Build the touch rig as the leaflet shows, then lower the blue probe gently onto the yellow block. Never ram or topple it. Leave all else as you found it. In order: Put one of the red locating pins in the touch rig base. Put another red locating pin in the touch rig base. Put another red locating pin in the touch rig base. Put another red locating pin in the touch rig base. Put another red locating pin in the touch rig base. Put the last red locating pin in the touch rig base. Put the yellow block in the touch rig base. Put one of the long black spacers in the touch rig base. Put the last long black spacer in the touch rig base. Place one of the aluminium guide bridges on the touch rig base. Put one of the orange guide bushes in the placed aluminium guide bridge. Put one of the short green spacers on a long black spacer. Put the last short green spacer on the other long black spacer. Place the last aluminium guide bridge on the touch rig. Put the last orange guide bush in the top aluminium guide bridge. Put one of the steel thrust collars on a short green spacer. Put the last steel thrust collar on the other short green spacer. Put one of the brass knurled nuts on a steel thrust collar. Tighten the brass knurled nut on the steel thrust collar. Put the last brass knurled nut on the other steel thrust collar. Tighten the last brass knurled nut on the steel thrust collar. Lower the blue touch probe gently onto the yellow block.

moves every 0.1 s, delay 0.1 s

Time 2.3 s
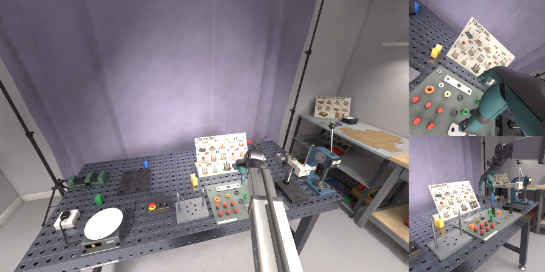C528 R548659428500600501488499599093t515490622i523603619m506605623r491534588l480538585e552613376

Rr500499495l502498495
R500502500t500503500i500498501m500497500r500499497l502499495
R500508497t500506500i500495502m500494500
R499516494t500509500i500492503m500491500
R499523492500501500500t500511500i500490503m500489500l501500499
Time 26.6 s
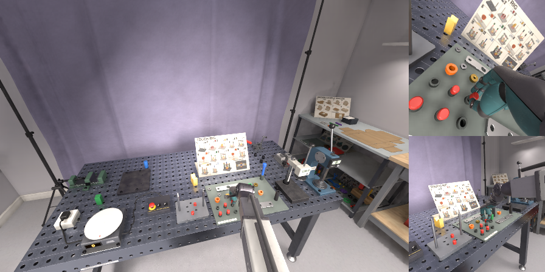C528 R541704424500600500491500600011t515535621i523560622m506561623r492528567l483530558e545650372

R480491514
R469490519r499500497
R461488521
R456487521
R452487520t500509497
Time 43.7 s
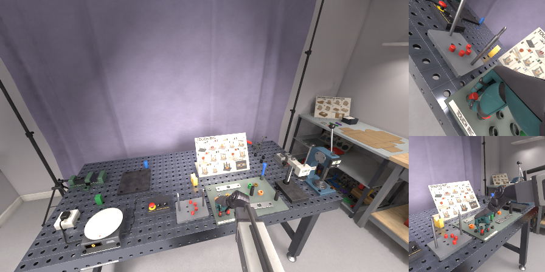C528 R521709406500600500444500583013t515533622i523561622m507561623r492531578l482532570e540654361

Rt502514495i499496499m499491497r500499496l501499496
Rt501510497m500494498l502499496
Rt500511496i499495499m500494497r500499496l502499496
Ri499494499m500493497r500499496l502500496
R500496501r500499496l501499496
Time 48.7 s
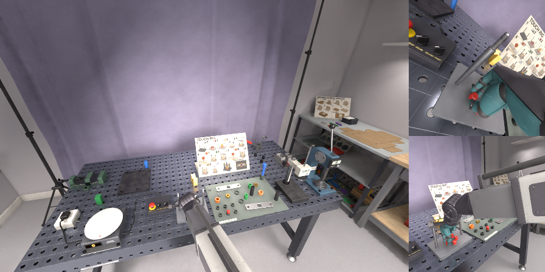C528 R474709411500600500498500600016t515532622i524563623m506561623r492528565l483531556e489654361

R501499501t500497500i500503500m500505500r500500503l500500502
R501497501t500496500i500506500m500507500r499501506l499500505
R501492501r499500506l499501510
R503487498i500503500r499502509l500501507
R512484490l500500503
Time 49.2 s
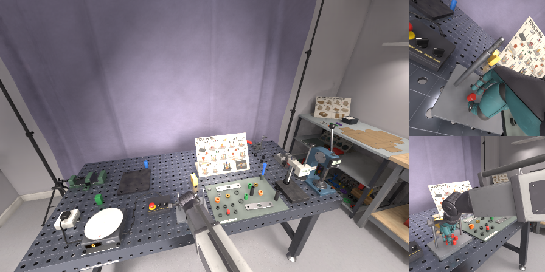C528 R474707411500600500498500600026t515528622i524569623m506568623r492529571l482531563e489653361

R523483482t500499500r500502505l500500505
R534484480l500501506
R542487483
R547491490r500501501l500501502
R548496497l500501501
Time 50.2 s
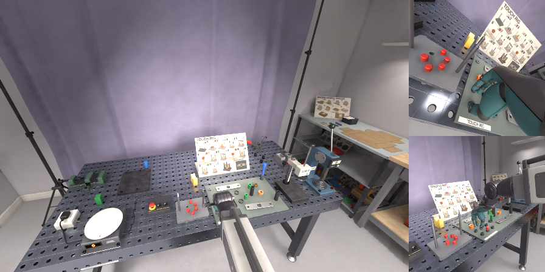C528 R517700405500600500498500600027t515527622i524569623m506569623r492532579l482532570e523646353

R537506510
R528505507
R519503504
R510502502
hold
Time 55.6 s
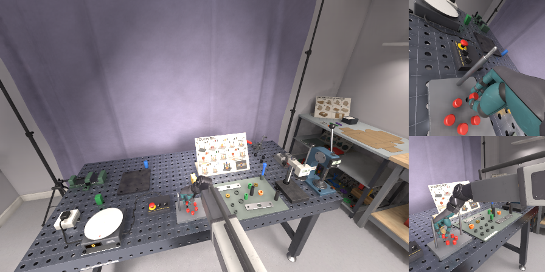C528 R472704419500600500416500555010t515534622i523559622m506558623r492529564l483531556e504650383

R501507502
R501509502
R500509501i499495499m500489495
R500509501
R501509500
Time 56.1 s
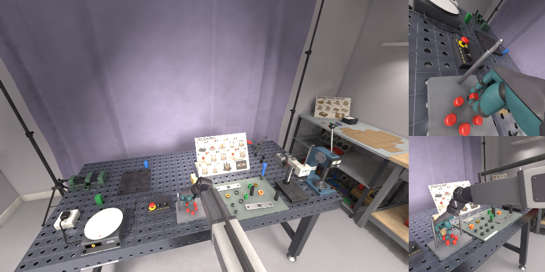C528 R472708420500600500416500555010t515534622i523559622m506558623r492529564l483531556e504654384

hold
hold
R501500501
hold
hold
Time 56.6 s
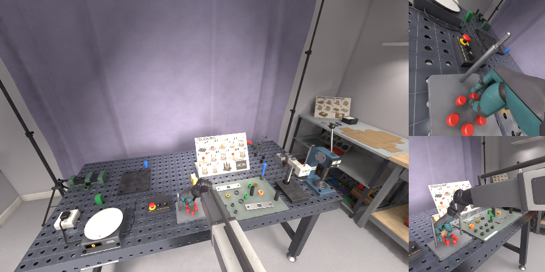C528 R472710420500600500416500555010t515534622i523559622m507558623r492529564l483531556e504655384

Rt501512496i499497499m499491496
Rt500504499i500499500m500497499r500500499
R501499500t500499500i500501500m500501500r500499500
Rr499500500
Ri500501500r500500499
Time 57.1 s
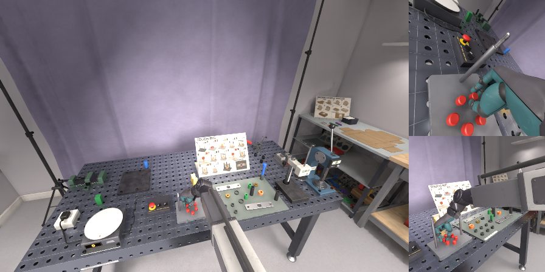C528 R472709420500600500417500555013t515532622i524560622m507560624r492528564l483531556e504655384

Rt500500499i500501500m500501499r500501500
Rt500497500i500503501m500503500
Rt500499500i500502501m500502500l500500501
Rt500496500i500504500m500505500r500500502l500500502
R500498501t500494500i500508500m500508500r499501507l500499505
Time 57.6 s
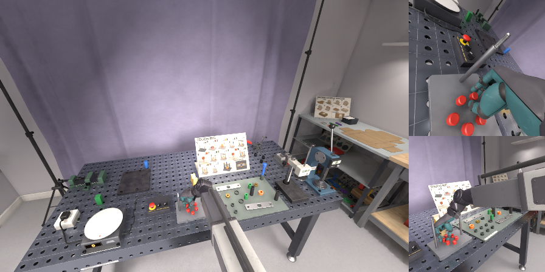C528 R472709420500600500416500555018t515530622i524563623m507563623r492529565l483531557e504655384

R500491501t500491500i500512501m500510500l500500505
R501485503500501500500t500489500i500513500m499511500l500501507
R502484513501505500500t500489500i500512499m499511499r500501503l500501504
R503486525502509500500t500488500i500509499m499511500r500501503l500500506
R504490532503511500500t500488500i500509499m500511500r500501503l500500505
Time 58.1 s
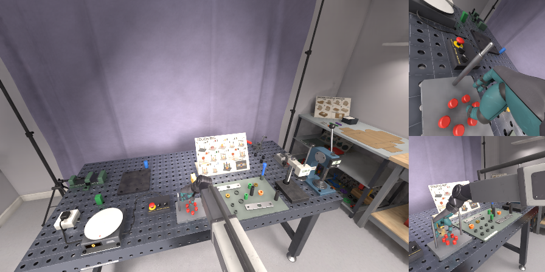C528 R473703426500600501421499561050t515515622i524581624m506580623r492530573l482531565e503650387

R505493533503511500500t500488500i500509499m500511500r500501503l500500505
R505494533504511500500t500491500i500509499m500509500r500501503
R505494533504511500500t500495500l500501502
R504495533503512500500l500501502
R504496533503511500500
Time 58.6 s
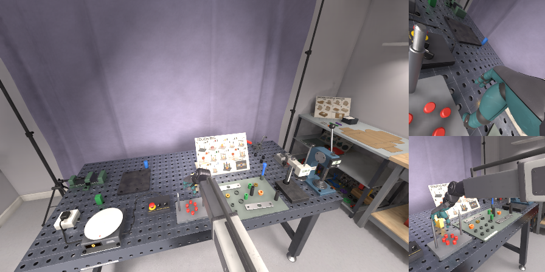C528 R475699442500600506434495575073t515503622i524592622m506591623r492532578l482532569e502648395

R505496533504511499500
R505496533504512499500
R504497532503511499500
R505497532503511499500
R505497533503510499500
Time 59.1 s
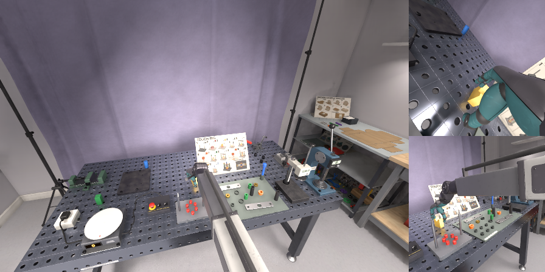C528 R477697460503599511451492587074t515503622i524592622m506592623r491532578l482532570e499647407

R505498533503507499500
R505499528502504499500
R505500521
R503500511
hold
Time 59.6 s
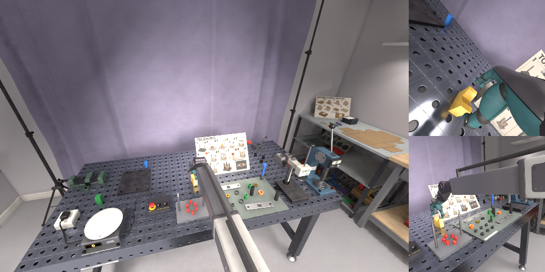C528 R480697475506599513460490591074t515503622i524592622m506592623r491532578l482532570e497647420

hold
R501500500
hold
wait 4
R500508501t500504500i500496501m500497500
R500516501500499500500t500505500i500495501m500495500
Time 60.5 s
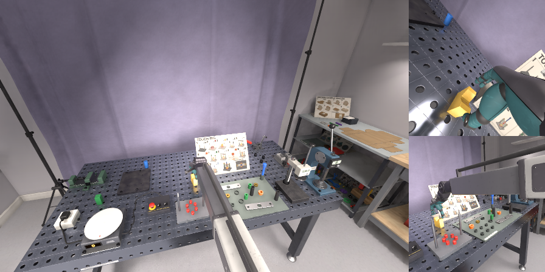C528 R480697475506599514459490591074t515503622i524592622m506592623r491532578l482532570e497649420

R500518501i500495501
R500515500t500503500i500497500m500495500
R500508500t500502500m500495500
R501502500t500502500i500498500m500495500
Rt500503500i500496500m500495500
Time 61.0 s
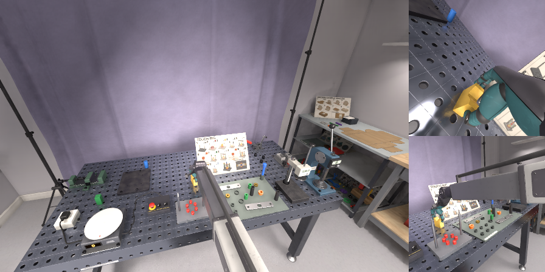C528 R479704475506599514459490590062t515508622i524586623m506585623r491532578l482532570e497654421

R501500500t500503500i500495500m500495500
Rt500499500m500499500
Rt500505499i499500500m500497499r500499499
Rt501515498i500497500m500493498r500499496l501500498
Rt502524496i499492500m500489497l502499496
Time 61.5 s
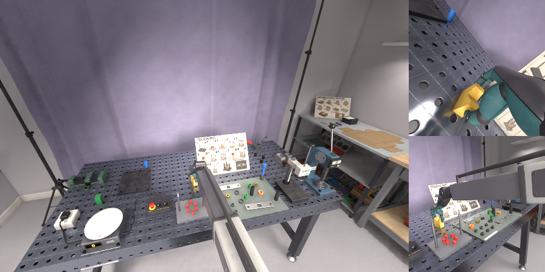C528 R479704475506599514459490590057t515511622i523584623m506582623r492531578l482532570e497654421

Rt501523496i499489500m500487497r500499496
Rt501523496i499487500m500485497r500499496l502499496
Rr500499496l501499496
Rt501524495i500489499r500499496l501499496
Rr500499496l501499496
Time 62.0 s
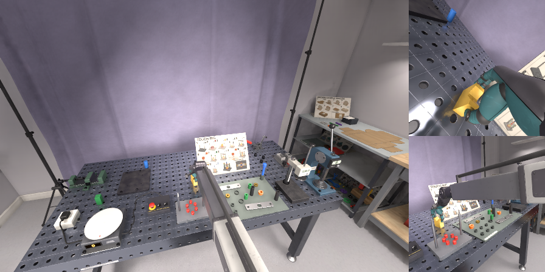C528 R479704475506599514459490590055t515511622i524582623m506581623r492530572l483530563e497654421

R501496500r500499496l501500497
R501492499
R501491495i499490500r500499496l500501498
R501491489500502500500
R501489481500503500500r500500496
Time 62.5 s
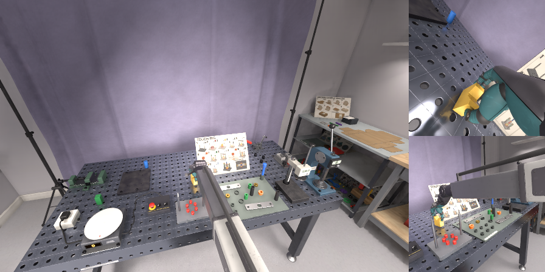C528 R480701473506599513460490591055t515512622i524582623m507581623r492528567l483530558e497651418

R500488473500503500500r500500496l500501499
R501487464500504500500
R501486455500505500500
R501485450500505500500
R501486448500505500500
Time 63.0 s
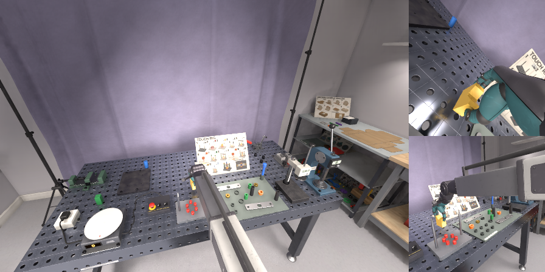C528 R480695454506599514466489594055t515512622i524582623m507581623r492529565l483531557e496646401

R501488447499506500500
R500492448499505500500
R500497450499504500500
R501501455499503500500
R501505466
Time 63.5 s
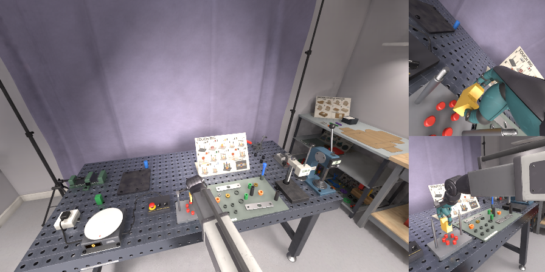C528 R479690426507599513475489596055t515512622i524582623m507581623r492528565l483531557e495642372

R500507478
R500505490
hold
hold
hold
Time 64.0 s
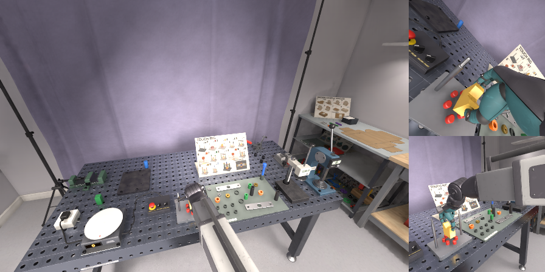C528 R479693417507599513476489596055t515512622i524582623m507581623r492528565l483531557e495643362

hold
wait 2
R500504500
R499509499500499500500
R499512499
R501512500
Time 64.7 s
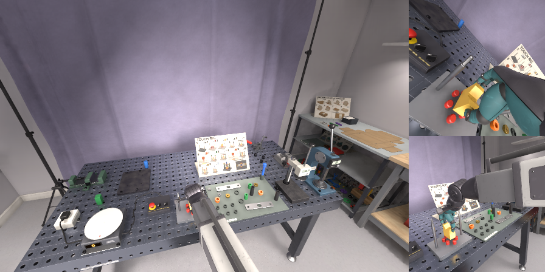C528 R479695417507599513475490596055t515512622i524582623m507581623r492528565l483531557e495645362

R501512501
R501511501
R501507501
hold
hold
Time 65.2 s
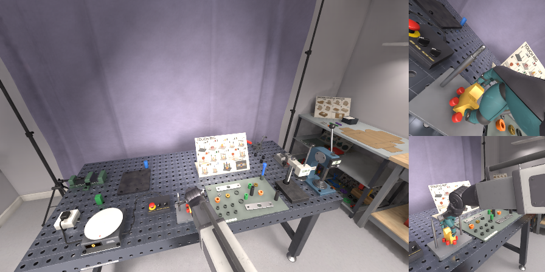C528 R479700417507599513475489596055t515512622i524582623m507581623r492528565l483531557e495649362

Rt501512498i500495500m499493499
Rt500499500i500499500m500499500r500500499
Ri500501500m500501500r500500499
Rt500499500r499500500
R501500500t500499500i500501500m500501500r499500500
Rt500499500i500501500r500500499
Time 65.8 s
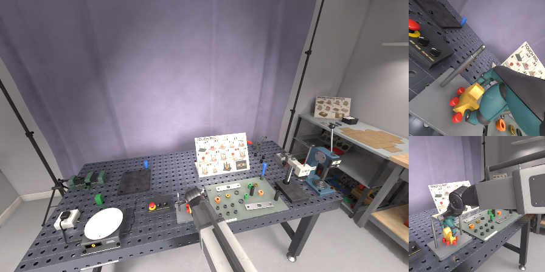C528 R479700417507599513475490596059t515510622i524584623m506583623r492529565l483531557e495649362

Rt500495500i500505500m500505500r500500501l500500501
R501500501t500493500i499505500m500508500r500500503l499501504
Rt500495500i500506500m500507500r499502509l500500506
R501499501i500503500l500500510
R501495501i500501500m500501500r500501506l500500506
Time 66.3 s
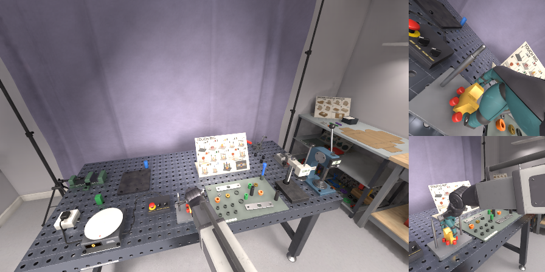C528 R479700417507599513475490596073t515503623i524591623m507591623r491530572l482531563e495649362

R501492501r500501504l500501504
R501488501r500501503l500501502
R500486501r500501503l500501502
R500490500l500501504
R501496500
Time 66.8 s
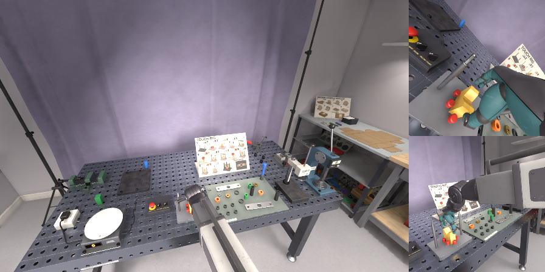C528 R479695417507599513475489596073t515503622i524591623m507591623r491531577l482532568e495645362

hold
Rl500500501
R501499501t500501500i500499501m500499500
R503493501t500505500i500495501m500496500
R505484501t500508500i500492501m500492500
R510473502t500511500i500490500m500490500
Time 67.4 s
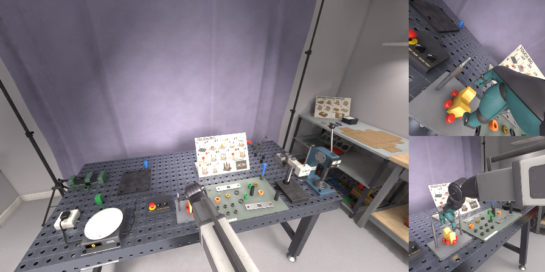C528 R479692417507599513475490596068t515506622i524588623m507589623r492531578l482532570e495643362

R516464503t500509500i500491500m500489500
R524462505498500500500t500507500i500493500m500489500
R532464509497500501500t500505500i500493500m500494500
R540471512496499501500t500505500i500497500m500496500
R546479514495499501500t500498499i500496499
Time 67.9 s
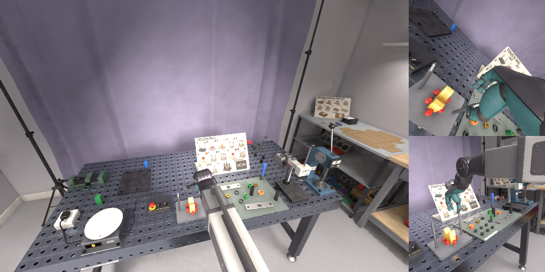C528 R492673420506599510474492596042t515518623i524575623m507575623r492531578l482532570e504628364

R548489516495500501500t500503498i500494499m500494498r500500498l501500499
R549497516496500501500t500498500i500499500m500499500r500500499l500500501
R550505517496500501500t500502500l500500501
R550509517496499501500t500503501
R549513517496499500500t500508498i500497499m500497499r500500499l501500499
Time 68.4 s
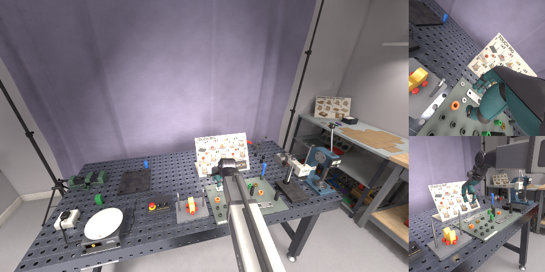C528 R521671428504600501473500596038t515519622i524573623m507572623r492531578l482532570e531622378

R548515516496500500500t500503500i500500499m500501500r499500500l501500500
R547517517496500501500i500501500
R546519516496500501500l500500501
R546520516496500500500
R546519516497500500500
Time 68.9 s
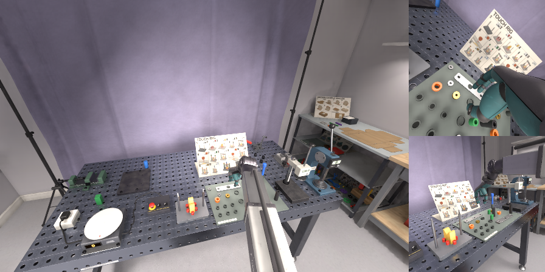C528 R547680437502600493472507596036t515522622i524573623m507573623r491531578l481532570e554629390

R546520516r501500500
R544520515
R542518514
R540516513
R531511510
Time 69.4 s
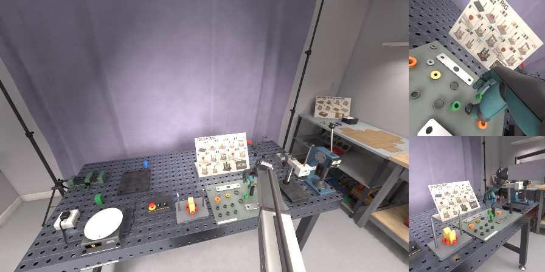C528 R569690444502600491472509596036t515522622i524573623m507573623r492532578l482532570e571636398

R522506507
R512503504
R504501501
hold
hold
hold
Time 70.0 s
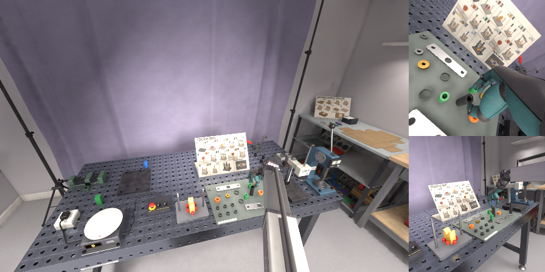C528 R577692446502600492472509596036t515522622i524573623m507573623r492532578l482532570e580639401

hold
hold
R499500500
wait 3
R499507500t500503500i500497500m500497500
R499513499t500505500i500495500m500495500
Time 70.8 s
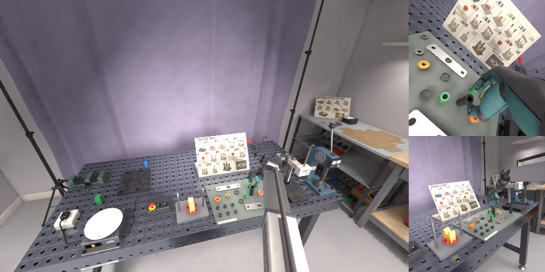C528 R577692446502600492472509596036t515522622i524573623m507573623r492532578l482532570e579639401

R499514499t500505500i500495500m500495500
R500511500t500505500i500495500m500495500
R500507500t500504500i500495500m500495500
Rt500504500i500495500m500495500
Rt500504500i500495500m500495500
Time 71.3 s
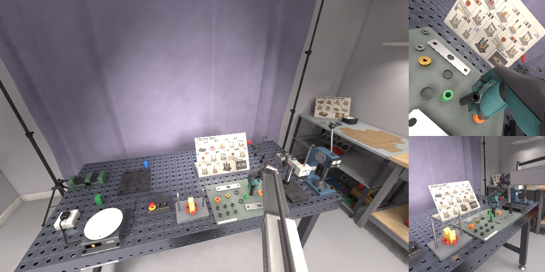C528 R576698446502600492472509596023t515529622i524566623m507566623r492532578l482532570e579644401

Rt500499500i500495499m500499500
Ri500497500
Rt500509497i499497499m500496498r500500498l501500499
Rt502517495i499496499m499492497r500499496l501499497
Rt501513496i499497499m499494498l502499496
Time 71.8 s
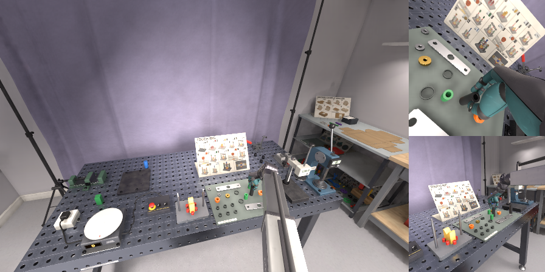C528 R576698446502600492472509596019t515529622i524562623m507563623r492532578l482532570e579644400

Rt501512496i499495499m499493498r500499496l502499496
Rt501512496i499493499m500492497r500499496l502500496
Rr500499496l501499496
Rt501512496r500499496l501499496
Rt501513496r500499496l501499496
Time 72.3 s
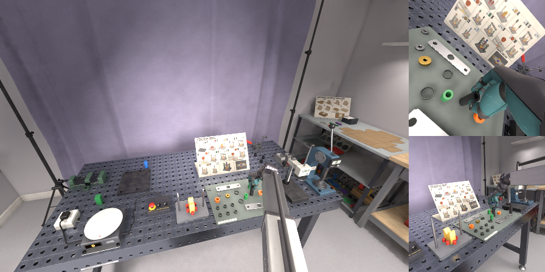C528 R576698446502600492472509596017t515531622i524562623m506564623r492530573l484531564e579644400

R500496501t501513496r500499496
R500492501i499495499r500499496l500500498
R498488501r500499496
R495485501
R490481500r500500496l500501499
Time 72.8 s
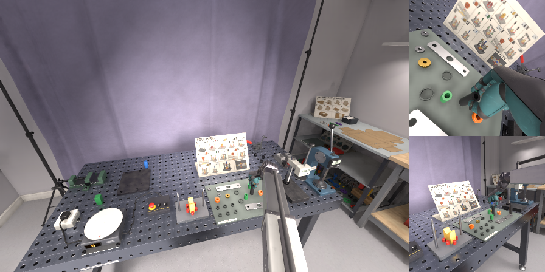C528 R576695446502600492473509596017t515531622i523562623m506563623r492529568l483530559e579642401

R483477499
R473474495
R464471492
R458471489i499494499r499500497l501501500
R455472487500501500500t501515495i499493499m500491497
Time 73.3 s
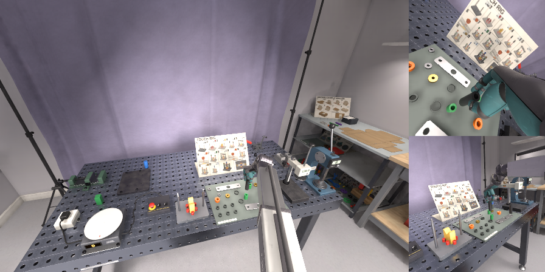C528 R564682444503600492473509596017t515531622i523562623m506563623r492529565l483530557e568630398

R455475486t501517494i499492498m500490496
R454477485499501501500t501518494
R454479485499501501500m499490496
R453480484500501500500
R453481484500501500500
